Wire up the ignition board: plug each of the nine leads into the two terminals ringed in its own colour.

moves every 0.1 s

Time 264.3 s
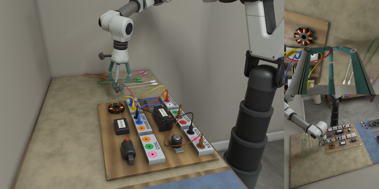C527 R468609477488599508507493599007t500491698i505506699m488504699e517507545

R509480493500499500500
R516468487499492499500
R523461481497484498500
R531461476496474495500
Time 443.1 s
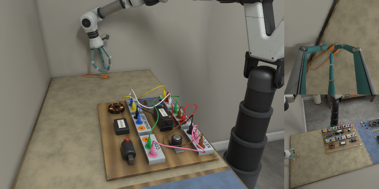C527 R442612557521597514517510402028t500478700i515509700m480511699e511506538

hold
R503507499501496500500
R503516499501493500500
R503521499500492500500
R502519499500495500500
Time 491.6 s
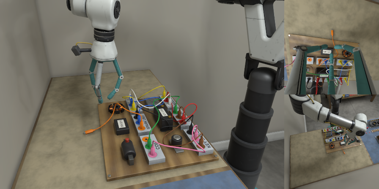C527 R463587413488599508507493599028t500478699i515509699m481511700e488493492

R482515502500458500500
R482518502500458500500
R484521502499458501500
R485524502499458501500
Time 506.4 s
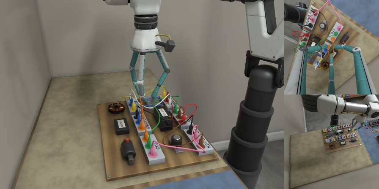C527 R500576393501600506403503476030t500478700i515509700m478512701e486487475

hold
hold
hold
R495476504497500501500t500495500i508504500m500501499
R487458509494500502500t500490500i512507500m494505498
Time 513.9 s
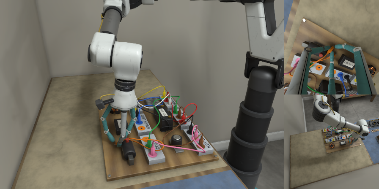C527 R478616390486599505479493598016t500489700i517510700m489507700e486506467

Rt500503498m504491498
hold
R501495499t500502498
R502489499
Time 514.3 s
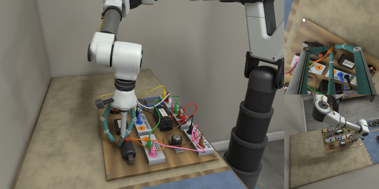C527 R478616390486599505479492598017t500488699i517510700m489506700e486506467

R502482499
R503477499
R503479499
hold
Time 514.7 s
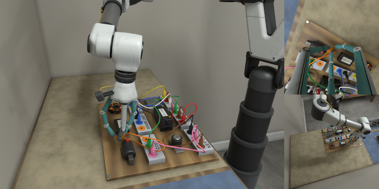C527 R478609390486599504479493598017t500487699i517510700m488504700e486502468

R502493500
hold
hold
hold
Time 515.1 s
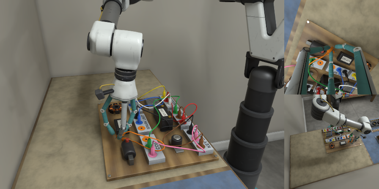C527 R478609390486599505479493598017t500487699i517510700m488504700e486502468

Rt500502501i496498500m503501499
Ri497498501m505502498
Ri497498500m506503498
Rt500504500i496497500m507500498
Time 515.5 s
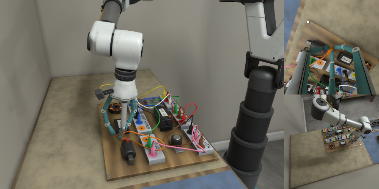C527 R478609390486599505479493598014t500488700i514508700m492509699e486502468

Rt500505499i495497499m505497498
Rt500505498m503493499
Rt500503498i496498499m501493499
hold
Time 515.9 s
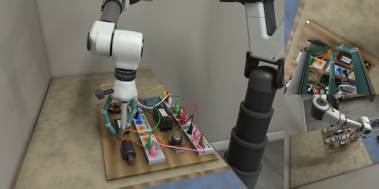C527 R478609390486599505479493598011t500488700i510506700m491508700e486502468

hold
hold
R503494499t500505498i496497498m504496498e500496501
R505489498t500512495i487492494m513491494e500492500
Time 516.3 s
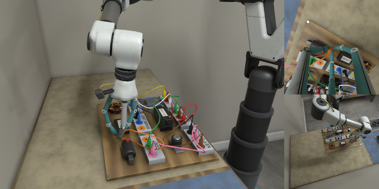C527 R478608390486599505479493598009t500488700i509505699m491507700e486502468

R508484497t500519492i479487490m522485489
R509483497t500520492i479488490m524483488
R507487498t500516494i485490494m518484491
Rt500513496i489493496m512486494
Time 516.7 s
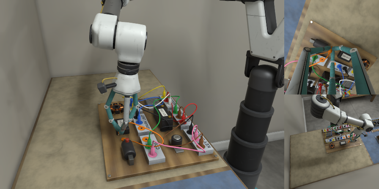C527 R480603389486599505479493598005t500490699i505504698m495508698e486498468

Rm511485494
Rt500514495
Ri490493495
hold
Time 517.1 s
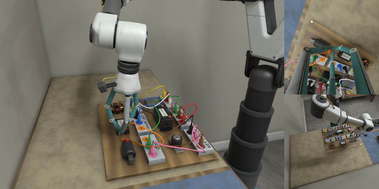C527 R481603389486599505479493598005t500489699i505504698m494507699e486498468

Rm511484493
hold
Rt500504501i505503499m501492501
Rm501490501
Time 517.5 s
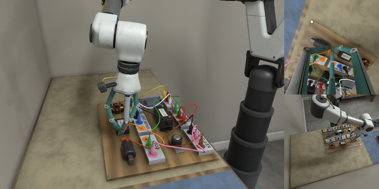C527 R481603389486599505479493598007t500488700i506504697m492507700e486498468

Rt500504502i505503499m500489501
Rt500507499i507504500m504488498
Rt500510498i506503501m508488496
Rt500513496m510491496
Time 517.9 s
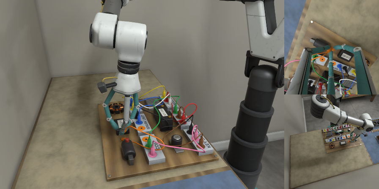C527 R481603389486599505479493598014t500488702i514509697m488504703e486498468

hold
hold
hold
hold
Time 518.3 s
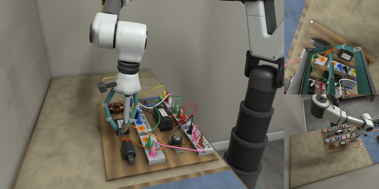C527 R481603389486599505479493598014t500491702i515509698m488506703e486498468

R502488499
R503476499
R504461499
R504450499
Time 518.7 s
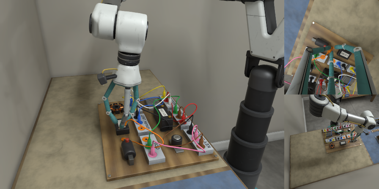C527 R481595389486599504479493598014t500491702i515509698m488506703e486495469

R505444498
R505440498
R505439498
R505439498e504471506
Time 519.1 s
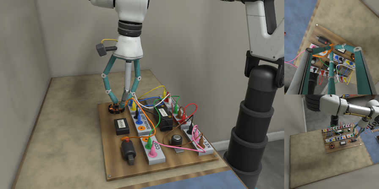C527 R482576388486599504479493598014t500491702i515509698m488506703e486487471

R505439498e505470504
R505439498500501500500
R506439497500503500500
R504439497500507500500
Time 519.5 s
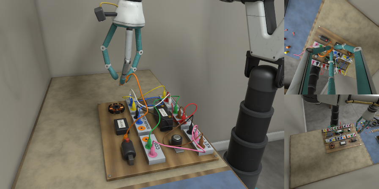C527 R483557388486599504481493598014t500491702i515509698m488506703e488477472

R498440496501512500500
R490443494501516500500
R476453492501520500500
R463465489500523500500
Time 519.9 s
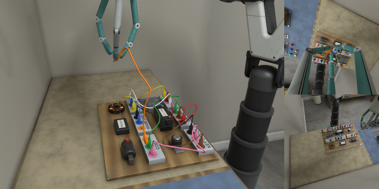C527 R479539386487599507499492600014t500491702i515509698m488506703e490469470

R452480488500525500500
R446492487500527500500
R444503487500528501500
R444509488500529501500
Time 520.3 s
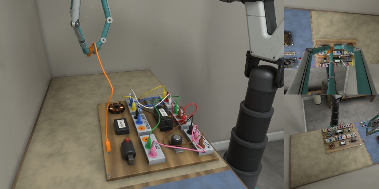C527 R461537382491599511530492595014t500491702i515509698m488506703e491469461

R448518489500529502500
R454528490500528501500
R466539492500527502500
R478549496500526502500
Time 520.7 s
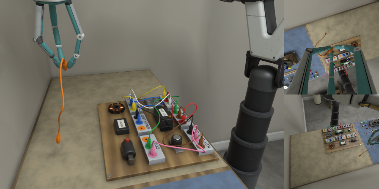C527 R446547379495599514558492581014t500491702i515509698m488506703e491476450

R489554502500525502500e496529491
R495556508500523501500e495528499
R498555514500520501500
R499555520500517501500
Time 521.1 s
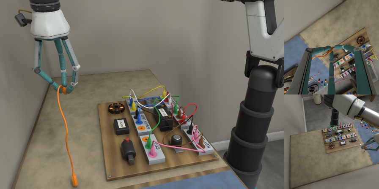C527 R444566382497599515577492563014t500491702i515509698m488506703e490485448

R499553526499511501500
R499550530499506500500
R498548533
R499548534
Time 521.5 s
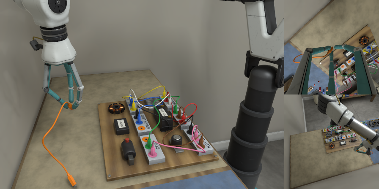C527 R443583392498599515582493557014t500491702i515509698m488506703e487492457

R499547534
R499547535
R498547535
R498547534
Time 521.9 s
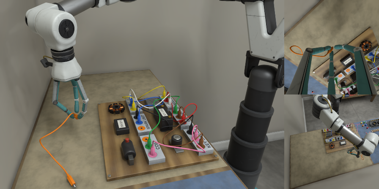C527 R442599403499599515582493557014t500491702i515509698m488506703e486499466

R498546533
R499544530
R499539525
R500534520
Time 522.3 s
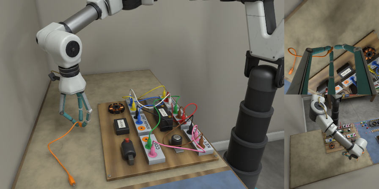C527 R441613413499599514582493557014t500491702i515509698m488506703e486506472

R500526515
R501520510
R501512506
Rt500503497m505498497
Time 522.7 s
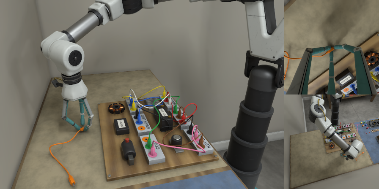C527 R441620416499599514582493557014t500491701i515509698m488506703e486510474

Rm507498497
Rm509496497
Rt500505497m510493496
Rt500507498m509493497
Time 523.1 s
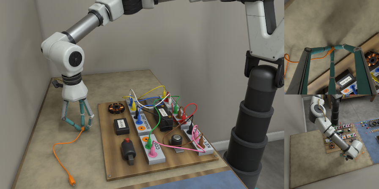C527 R440620416499599514582493557013t500492699i515509698m491509702e486511474

Rt500509498
hold
Rt500498500i500500502m502497499
Rt500496499m494502500
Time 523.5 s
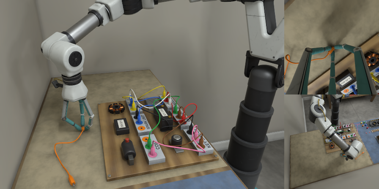C527 R440620416499599514582493557014t500491699i516509699m491510702e486511474

Rm495501499
Rt500496498m495502498
Rt500494500m495502499
Rt500492501m495500499
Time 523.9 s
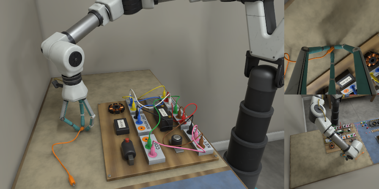C527 R440620416499599514582493557022t500485698i515509700m484513701e486511474

Rt500491502
Rt500494501
hold
hold
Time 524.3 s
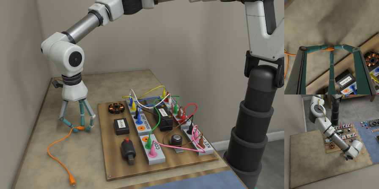C527 R440620416499599514582493557028t500478699i515509700m481512700e486511474

Rm499499499
R502496500
R502490501
R501483503e498490502
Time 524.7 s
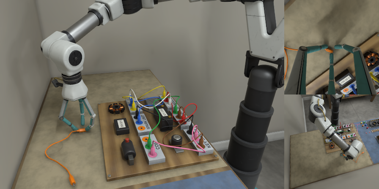C527 R441620416499599514582493557028t500478699i515509700m481511699e486510474

R501478504
R501476504
R501478504
R502482503
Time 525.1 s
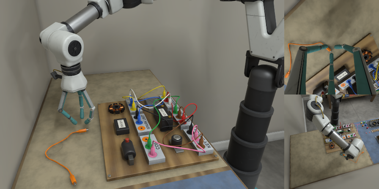C527 R440612418498599514582493557028t500478699i515509700m481511699e486505477

R501488502501500500500
hold
hold
hold
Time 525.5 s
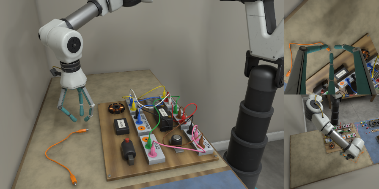C527 R440610418499599515582492557028t500478699i515509700m481511699e486504477

hold
hold
hold
R502498499500502500500
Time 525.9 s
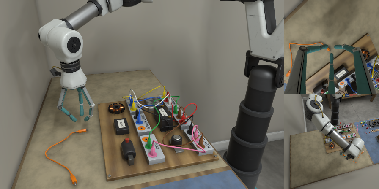C527 R440610418499599515582492557028t500478699i515509700m481511699e486504477

R502491499500510500500
R501484499500521500500
R500478499500530501500
R500478499500536500500
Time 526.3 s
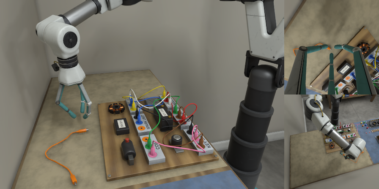C527 R440606418502599515593493537028t500478699i515509700m481511699e486503477

R500479498500538500500
R501482496500539500500
R501491494500539500500
R501500492500540500500
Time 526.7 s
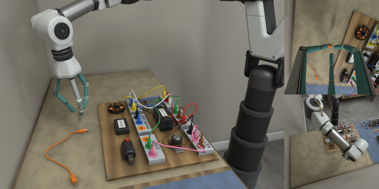C527 R440601417508599512600493493028t500478699i515509700m481511699e486502477

R501509493500540500500
R500514494500539500500
R500518496500539500500
R501520497500537501500
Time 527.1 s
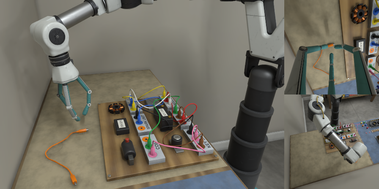C527 R440606414513599508587492451028t500478699i515509700m481511699e486506474

R501519498500528501500
R502516498500518500500
R502509498
R502504499
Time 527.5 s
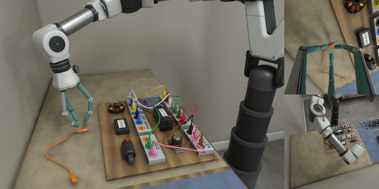C527 R440612414514599505575492434028t500478699i515509700m481511699e486510474

hold
R502499500500500501500
hold
hold
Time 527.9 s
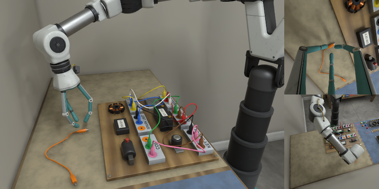C527 R440612414514599505575493434028t500478699i515509700m481511699e486510474

hold
R500508500
R500516500
R500521500
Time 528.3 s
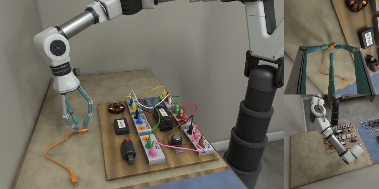C527 R440615414514599505575493434028t500478699i515509700m481511699e486511473

R501520499500501500500
R501514500
R502508500
R503504501
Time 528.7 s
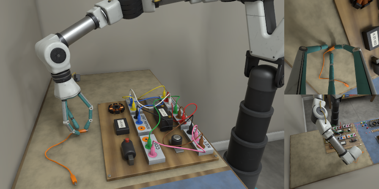C527 R440620414514599505574493433028t500478699i515509699m481511699e487515471

R504503501i500499500
R505503501
R505504502i502498500
Ri502499501
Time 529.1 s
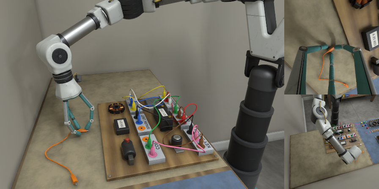C527 R441621414514599505574493433028t500478699i515509699m481511699e487515472

hold
hold
hold
Rt500503501i501499501m503499501
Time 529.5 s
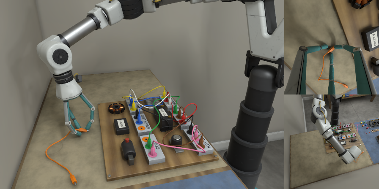C527 R441621414514599505574493433028t500478699i515509698m481511699e487515472

hold
Rt500503501
Rt500505500m504498500
Rt500505500m505497500
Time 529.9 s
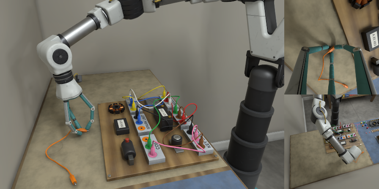C527 R441621414514599505574492433021t500483700i515509698m485509700e487515472

Rt500506500
Rt500505499i500500501m505497499
Rt500503499
Rt500502499m504497499
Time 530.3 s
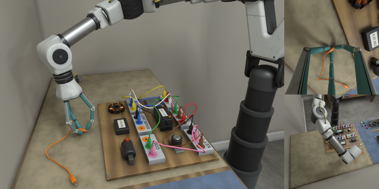C527 R441621414514599505574492433016t500488700i515509698m488507700e487515472

Rt500503499m506496499
Rm506496498
Rt500505498m507495497
Rt500506498
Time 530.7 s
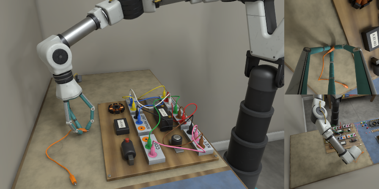C527 R441621414514599505574492433015t500489699i515509698m489506700e487515472

hold
R502499501
R502494500
R501487500
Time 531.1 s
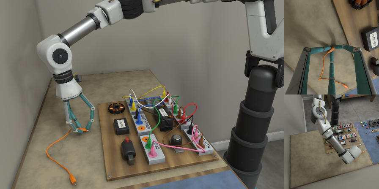C527 R441620414514599505574493433014t500489699i515509699m490507700e487515472

R500481500t500500501m501498499
R498479499t500499501m501497500
R499484499t500497501
Rm500498500
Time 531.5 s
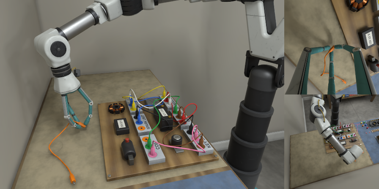C527 R440615414514599505574493433014t500488700i515509700m490505700e486512473

Rt500499499
Rt500501499m501500500
Rm501501500
Rt500502500m501503500
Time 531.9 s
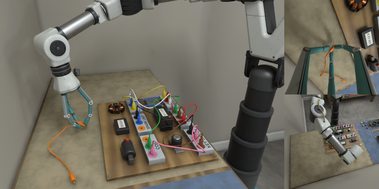C527 R440615414514599505574493433014t500488699i515509700m491505700e486512473

Rm501503499
Ri496498500
Rm500499499
Ri496497500m500498500
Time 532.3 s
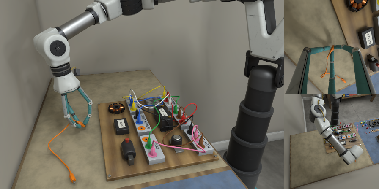C527 R440615414514599505574493433012t500489700i513508700m491507699e486511473

Ri496497500
Rm500497501
Ri496496500m501497501
Ri495496499m502496501
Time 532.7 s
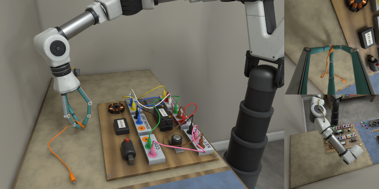C527 R440615414514599505574493433011t500488700i510506701m489505701e486512473

Rt500502499i495496498m503497499
Rt500503499i496497498m503499498
Rt500505498i498499498m501502499
hold
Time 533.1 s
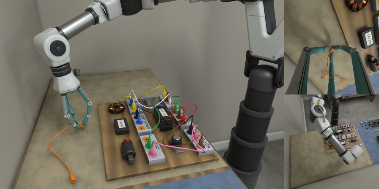C527 R440615414514599505574493433010t500489699i510506700m490506700e486512473

hold
Rt500499501i499499500m501499499
Ri498498500
Rm502498498
